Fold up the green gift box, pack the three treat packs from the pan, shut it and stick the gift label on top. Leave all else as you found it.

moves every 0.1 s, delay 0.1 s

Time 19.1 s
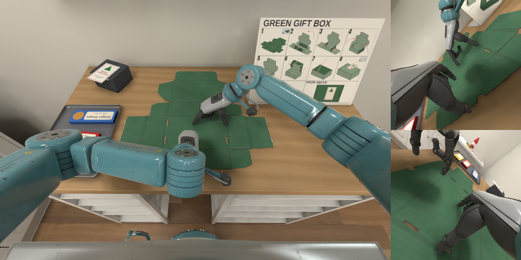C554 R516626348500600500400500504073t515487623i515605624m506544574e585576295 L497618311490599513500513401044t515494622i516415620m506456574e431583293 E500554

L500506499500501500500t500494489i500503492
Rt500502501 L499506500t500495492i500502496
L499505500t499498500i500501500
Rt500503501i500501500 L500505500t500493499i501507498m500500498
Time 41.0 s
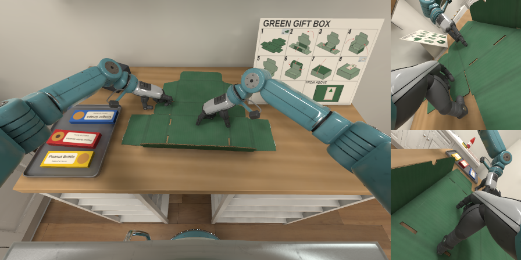C554 R518626347497600501400497508070t514486622i515599626m506544574e588577293 L467627369512599512402513486028t516483606i516423608m506456574e416566299 E500554

hold
hold
Rt502505502
hold
L500504501
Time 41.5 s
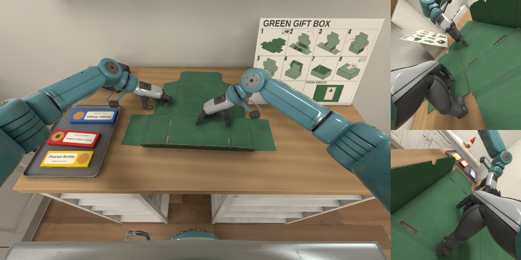C554 R518626347497600501400497508070t515486622i516599626m506544574e588577293 L467627369512599512402513486028t516483606i516423608m506456574e416566298 E500554

Rt502505501 L500509501
Rt502506501i500492501 L502509501
L505505501
Rt502506502 L507503501
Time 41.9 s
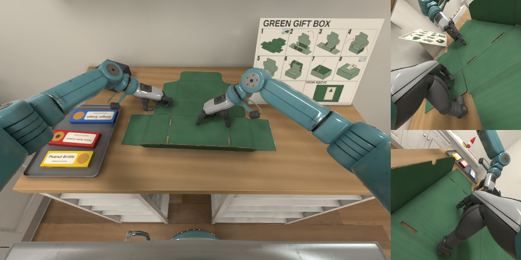C554 R518626347497600501400497508070t515486622i516599626m506544574e588577293 L467629369512599512402513486028t516483606i516423608m506456574e417567298 E500554

Rt502506502i500491502 L507503501
Ri500490502 L506501501
Rt503507501 L506499500t500499500
L505496500
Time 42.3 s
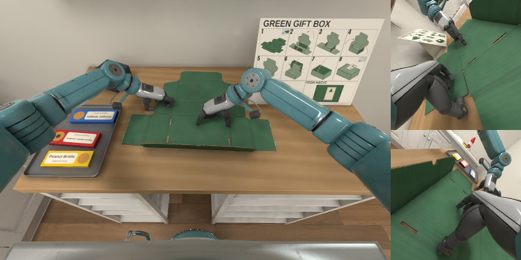C554 R518626347497600501400497508070t515486622i515599625m506544574e588577293 L469629369511599512402513486030t516485607i516423608m506456574e418567299 E500554

L505492501
Rt502505501 L507487501t501497499
L510482500t501497498e494488503
L515478500t501496498
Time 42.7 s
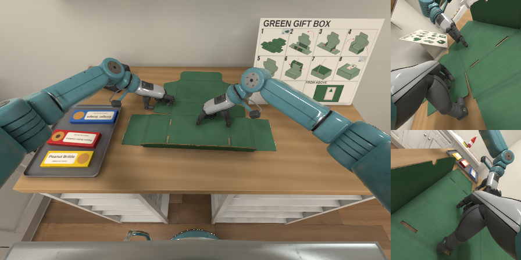C554 R518626347498600501400498508069t515488622i515600625m506544574e588577293 L469625369511599513402513486031t515485608i516423608m506456574e415564299 E500554

L520476500
L526479499t501495498
L530485499t501496498
L531493499
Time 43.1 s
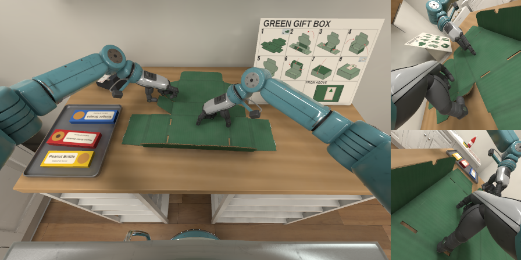C554 R518626347498600501400498508069t515488622i515599625m506544574e588577293 L476614369511599513402513486028t516482606i516423608m506456574e416559301 E500554

Ri501490502 L531499499
L528509501t500501500
Ri501490502 L526520504t500502501
L524526504t500504501
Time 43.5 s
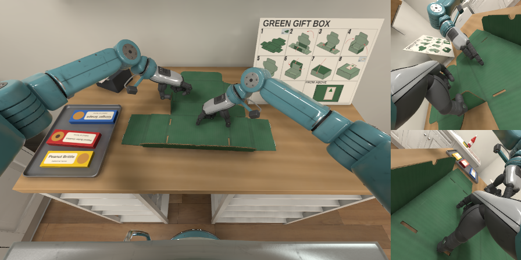C554 R518626347498600501400498508069t515488622i515600625m506544574e588577294 L489613369512599512402513486023t517477605i516423608m506456574e424560304 E500554

L522528503t499507502
L523520501t499504501
L518521500
L511516500t499502500
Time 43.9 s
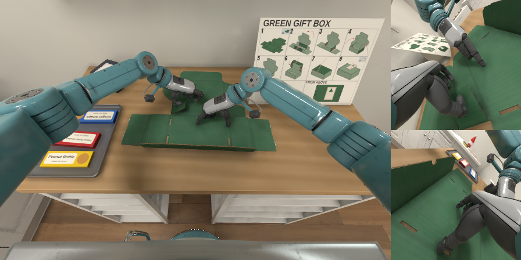C554 R518626347498600501400498508069t515488622i516600625m506544574e588577293 L498623369512599512402513486029t516484607i516423608m506456574e434565304 E500554

Ri500490502 L505508501
hold
L500501501
hold
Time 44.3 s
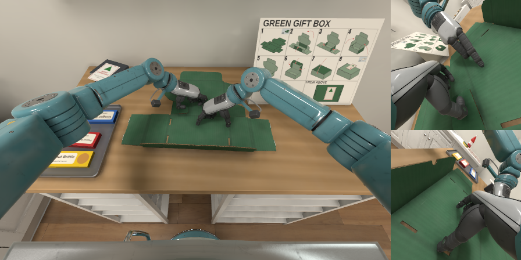C554 R518626347498600501400498508069t515488622i516600625m506544574e588577293 L500626369512599512402513486030t516484607i516423608m506456574e435566304 E500554

Lt501500500
Lt501499499
hold
hold
hold
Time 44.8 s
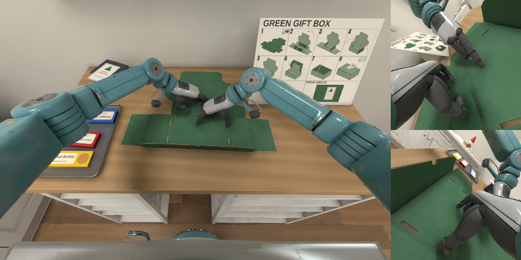C554 R518626347498600501400498508069t515488622i516600625m506544574e588577293 L500626368512599512402513486028t516483607i516423608m506456574e435566303 E500554

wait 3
Ri500490502
hold
L500500502t500502500i500499500
L501485502t499509508i499493508e494489503
L501466501t498516515i499488516e487479506
L497458501t499514515e482476505
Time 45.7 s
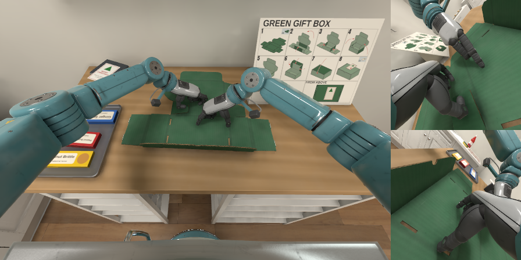C554 R518626347498600501400498508069t515488622i516600625m506544574e588577293 L500623369511599512402513486032t516486609i516420610m506456574e434564304 E500554

Rt501504500 L490461500t499506508
L472472500t500498503
Rt502505501 L453484500
L444492495t500498500
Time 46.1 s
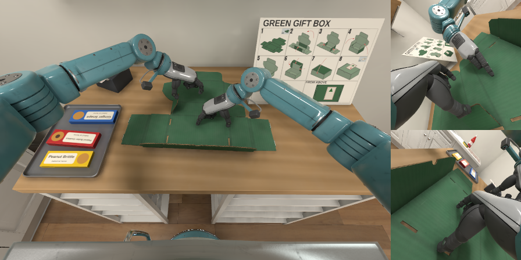C554 R518626347498600501400498508069t515488622i515600625m506544574e588577293 L492606368511599513402513486048t515497624i515411624m506456574e420555304 E500554

L446495488499500501500e456495483
Rt501505501 L454496478498500502500e456492480
L463497467498500503500
L472499455497500505500
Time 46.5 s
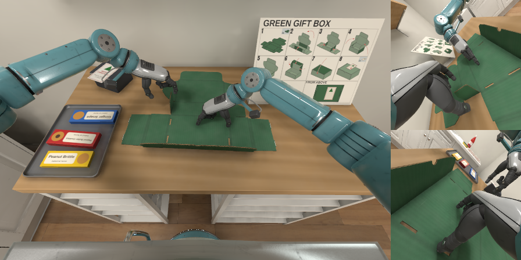C554 R518626347498600501400498508069t515488622i515599625m506544574e588577293 L471604361510599512402511486047t515495624i515411624m506456574e400553295 E500554

R502513498 L479500446496500506500
R502505492 L482501442496500506500
R502494483 L483501440496500505500e467489466
R501490470 L484501439496500505500e471488466
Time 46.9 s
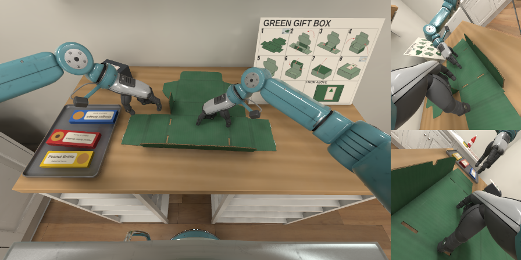C554 R519625345499600500400499508064t515491623i514597626m506544574e591577291 L461603337501600508401503485047t515495624i515411624m506456574e384549280 E500554

R499491460t500498501i501500500 L484501440496499506500
R498499460t499496501i500512498 L486508449499499507500
R498505469i500514497 L490517461502499507500
R499512482i500510497 L495529476506498508500
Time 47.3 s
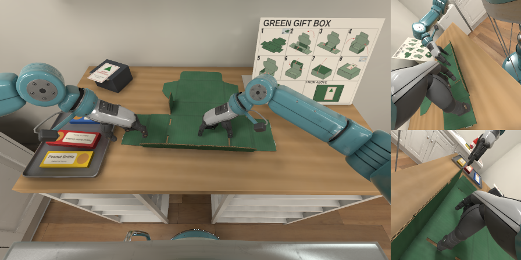C554 R518623330500600500400500508068t515488623i515599626m506544574e599579286 L454606314492599507402493484047t515495624i515411624m506456574e376547267 E500554

R500516493 L499537488510497509500
R500513499 L501528496509498506500
R501509500
Ri500503499 L500502501
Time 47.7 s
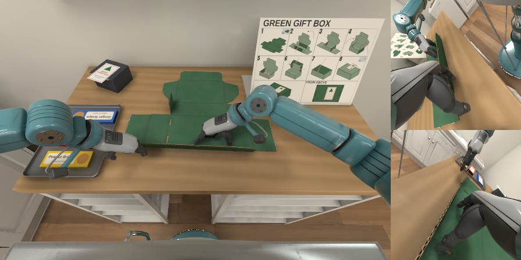C554 R518626327499600501400499508072t515487623i515603625m506544574e599581284 L453617310482597518403486479047t515495624i515411624m506456574e376551267 E500554

Ri500504499
Ri500504499
Ri500504499
hold
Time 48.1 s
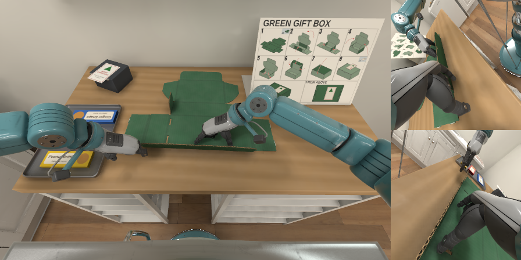C554 R518626327499600501400499508072t515487623i515605624m506544574e599581284 L453617310482597518403486479047t515495624i515411624m506456574e376551266 E500554

Rt501502501i500504499 L500500501
hold
hold
hold
hold
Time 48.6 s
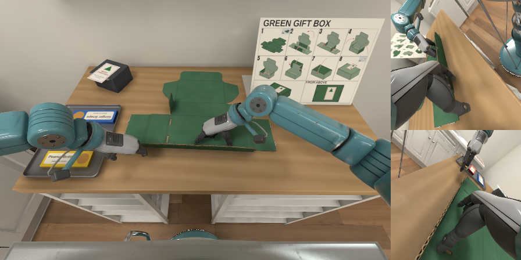C554 R518626327500600501400500508072t515487623i515605624m506544574e599581284 L453617310482597518403486479047t515495624i515411624m506456574e376550266 E500554

L500510511
Rt501502501 L500517522
Ri501504499 L499512528
L497501530
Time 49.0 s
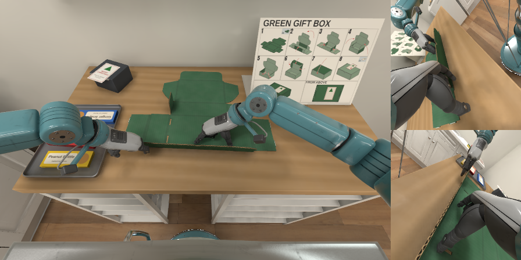C554 R518626327500600500400500508072t515487623i515605624m506544574e599581284 L453622317482597517403486480047t515495624i515411624m506456574e378553270 E500554

L500496532e510496517
L507497533
Ri500503499 L515498531
L523498527500500500500
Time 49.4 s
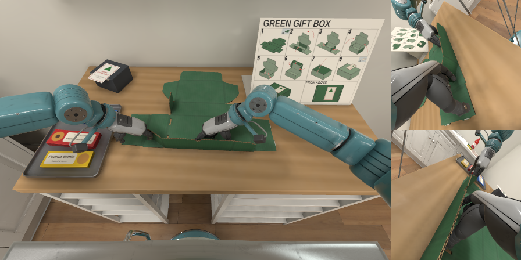C554 R518626327500600501400500508073t515487623i516606623m506544574e599581284 L455620330482597517403486480047t515495624i515411624m506456574e384552279 E500554

L529497519
Rt500503501 L532497511
L532497502
L531498494
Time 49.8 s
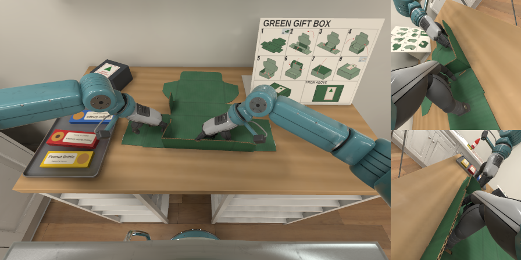C554 R518626327500600500400500508072t515488623i515606623m506544574e599580284 L468619335482597518403486480047t515495624i515411624m506456574e393554288 E500554

Ri500502499 L528499487
L524500482i500499501e509503507
L518502479e506502504
L513504479e503502502
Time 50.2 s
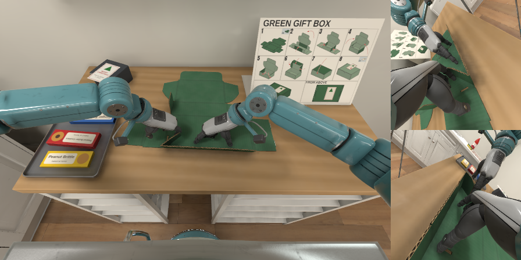C554 R518626327500600500400500508072t515488623i515607623m506544574e599580284 L478619328482597518403486479047t515495624i515411625m506456574e397556291 E500554

L507503486e501503500
hold
Ri501501500
Li500500499
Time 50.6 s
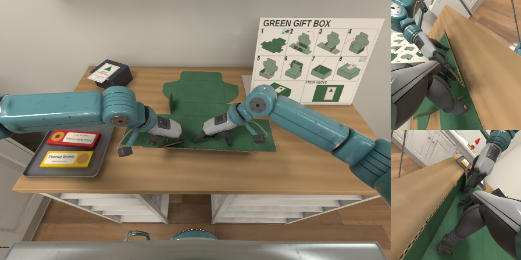C554 R518626327500600500400500508072t515488623i515607623m506544574e599580284 L480619324482597518403486479047t515496624i515410625m506456574e398556291 E500554

hold
Rt501503501i500500499
hold
Ri500499500
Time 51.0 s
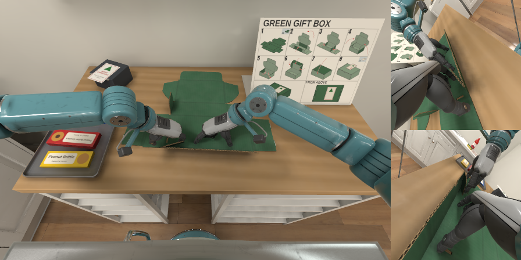C554 R518626327500600500400500508073t515487623i515607623m506544574e599581284 L480619324482597518403486480047t515495624i515411624m506456574e398556291 E500554

Rt501503501i500497501
Ri500495502
Ri501493502 Li501500500
Ri501491503
Ri501490503 L500499501t500500499i500502497
Ri501488503 L501484502t500496494i500508489
Rt501505501i501487503 L500464503t501490486i501512484
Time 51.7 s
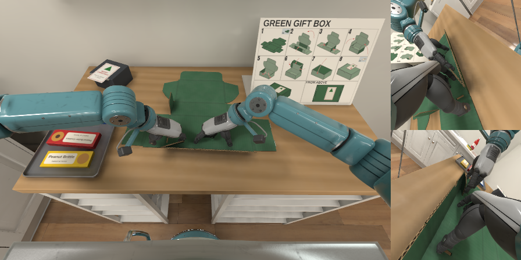C554 R517626327499600501400499508073t515486623i516604624m506544574e599581284 L480617324482597518403486480043t515494622i515415619m506456574e398555291 E500554

Ri501487503 L496456506500501499500t501490485i500505492
Rt501506502i501486503 L490460510499503497500t500497492i500503495
L475477517497506493500t500500498i500499499
L458495525496509489500t500495500i501505497m500500499
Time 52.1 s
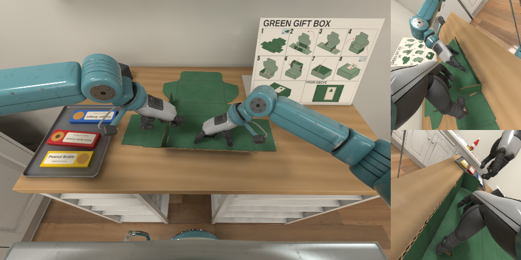C554 R517626327498600501400498508073t515486622i516603624m506544574e599581284 L477602327486597518402489483031t516485609i516422609m506456574e395549291 E500554

Rt501507502 L449506529496511486500t500498499i500499500m500500501
L448510530496511486500t500494498i501506498m500500499
Ri500487503 L454518527497509489500t500501498i500499500m500500501
L461529522498507492500
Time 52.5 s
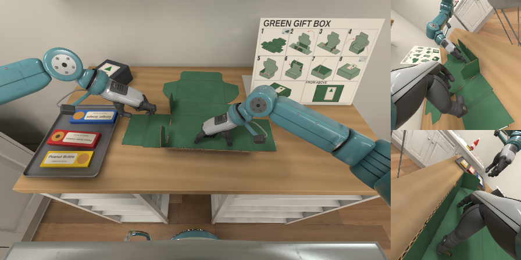C554 R517626327498600501400498508072t515486622i516603624m506544574e599581284 L455605340509599511400509499025t516481607i516426607m506456574e385553280 E500554

Rt500508502 L469538516499504496500
L477543511e507516502
L487540506e507513502
Rt501508503 L495532503e506511501
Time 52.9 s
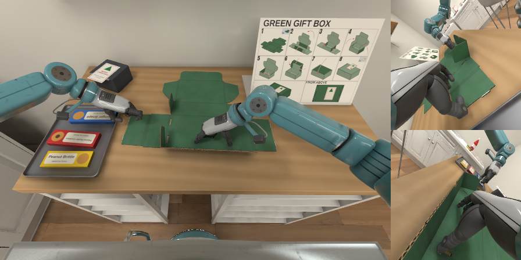C554 R517626327498600501400498508072t515487622i515603624m506544574e599581284 L445622345514599510401513502028t516483607i516423608m506456575e388560281 E500554

Rt501509503i501487503 L499519502
hold
L500501501
hold
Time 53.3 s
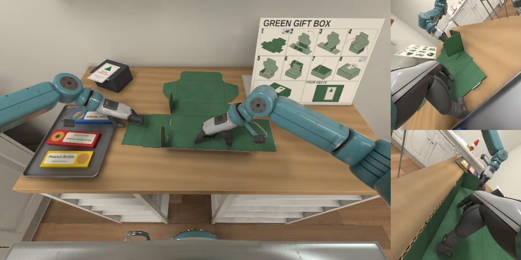C554 R517626327499600501400499508071t515487623i515603624m506544574e599581284 L444627345513599510401513502028t516483607i516423608m506456575e389562281 E500554

hold
hold
hold
hold
Rt502509503
hold
hold
Lt501500500
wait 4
Rt501509503
Lt500501500
hold
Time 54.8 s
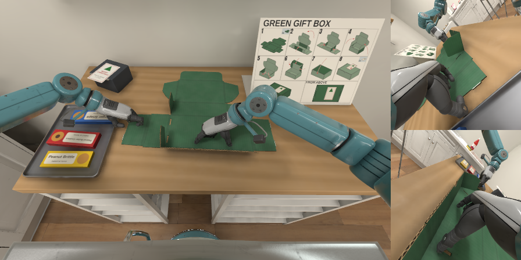C554 R517626327499600501400499508071t515488623i515603625m506544574e599581284 L444627345513599510401513502028t516483607i516423608m506456575e389562281 E500554

hold
Lt500501499
hold
hold
Lt499501500
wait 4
Rt501509502
hold
hold
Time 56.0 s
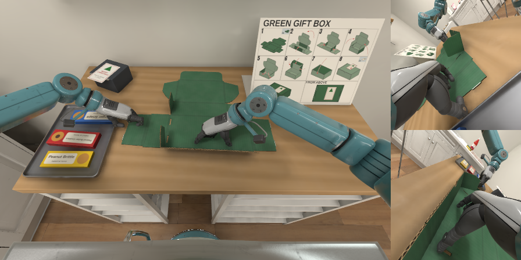C554 R517626327498600501400498508070t515489622i515602625m506544574e599581284 L444627345513599510401513502029t516483607i516423608m506456575e389562281 E500554

Lt501501500
Rt500506502
Rt500503501
Rt500500499
Rt500497499 Lt500500499
Rt499495499
Rt499496499
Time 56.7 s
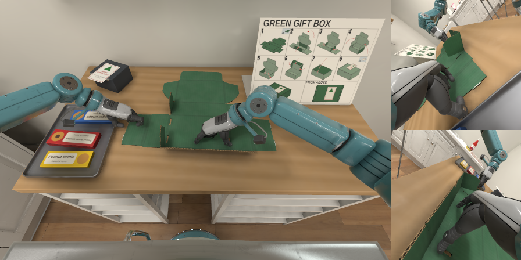C554 R517626327497600501400497508072t515486621i515601625m506544574e599581284 L444627345513599510401513502028t516483606i516423608m506456575e389562281 E500554

hold
Rt500498499
hold
Lt500501500
hold
Lt500502500
hold
Ri502489502
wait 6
Lt501500500
hold
hold
hold
Rt501499499
Ri501489502
hold
Rt500499500
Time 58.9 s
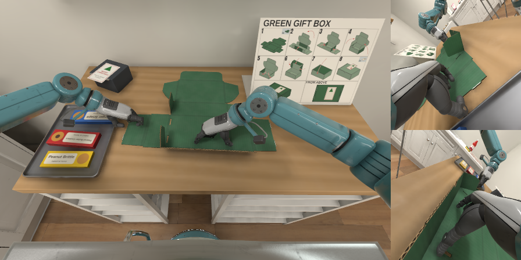C554 R517626327497600501400497509074t515483620i516601625m506544574e599581284 L444627345513599510401512502028t516483607i516423608m506456575e389562281 E500554

hold
Lt500501499
hold
hold
hold
hold
hold
hold
Lt499501500
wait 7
Lt501501500
hold
Rt499500500i500489503
hold
hold
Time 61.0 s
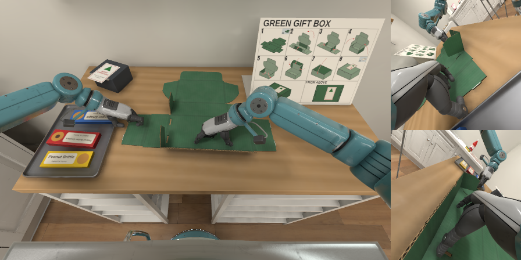C554 R517626327497600501400497508074t515483620i515601625m506544574e599581284 L444627345513599510401513502029t516483607i516423608m506456575e389562281 E500554

Ri501489502
hold
Lt500500499
hold
Rt501500500
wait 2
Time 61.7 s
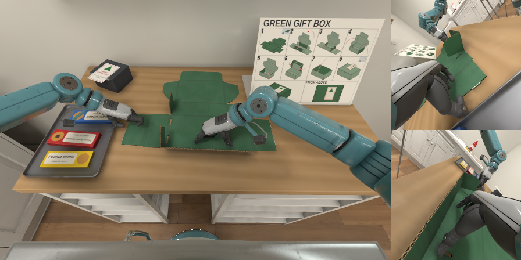C554 R517626327497600501400497508074t515483620i515601625m506544574e599581284 L444627345513599510401513502028t516483606i516423608m506456575e389562281 E500554

Lt500501500
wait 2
L500505500t500501500
L500510499
L500510499
Ri502489503 L500506500t501502500
L503503501
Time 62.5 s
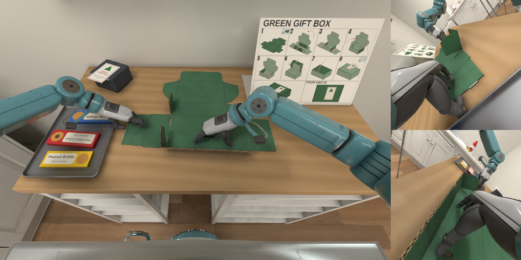C554 R517626327497600501400497508074t515483620i515601625m506544574e599581284 L445629345513599510401513502028t516483607i516423608m506456575e390563281 E500554

L505503500
L507503500
Ri501490502 L506502500
L504500500
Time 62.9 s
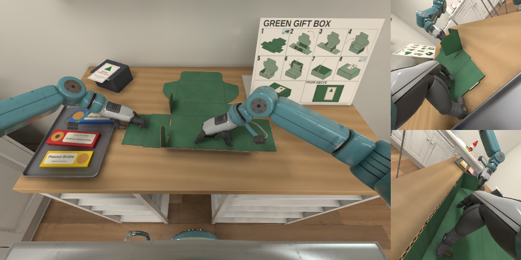C554 R517626327497600501400497509074t515483620i516601625m506544574e599581284 L446629345512599510401512502029t516484607i516423608m506456575e390564282 E500554

L503497500t500500499
Ri501491502 L501497500500500499500
L499498500t500499499
L495500500t499499499
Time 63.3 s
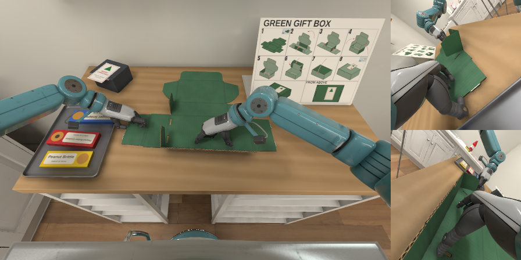C554 R517626327497600501400497508074t515483620i516601625m506544574e599581284 L446628344513599510401513502029t516484607i516423608m506456575e390563281 E500554

L491500501
Ri501490502 L493502501
Rt499500500 L497503501
L500504501
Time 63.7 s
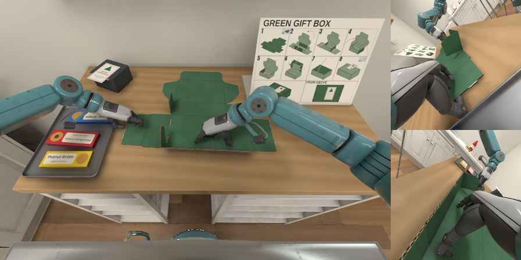C554 R517626327497600501400497509074t515483620i516601625m506544574e599581284 L444629344513599510401513502028t516483606i516423608m506456575e389564281 E500554

L501504501t501501500
Ri501489502
hold
hold
hold
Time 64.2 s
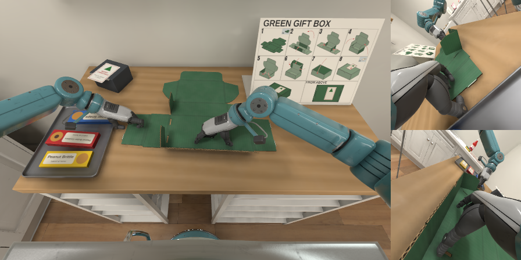C554 R517626327497600501400497509074t514483620i515601625m506544574e599581284 L444629345513599511401513502028t516483606i516423608m506456575e390564281 E500554

hold
Rt500500499
L504503500
L507502500
L508503500
L506503500
L505502499
